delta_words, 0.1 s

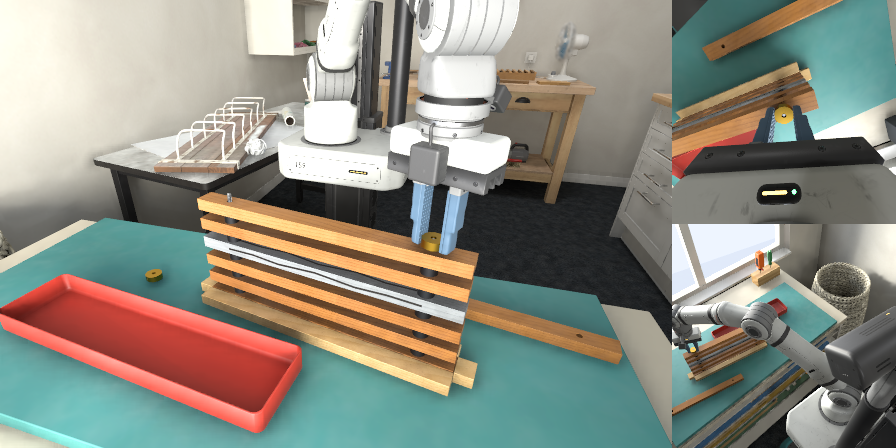R 113 212 386, 0 100 0, 73 0 -68, 25. Base. Camera 429, 0 45 89, 100 -1 0

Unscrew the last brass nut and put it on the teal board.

R down 1 ccw 28 close 25
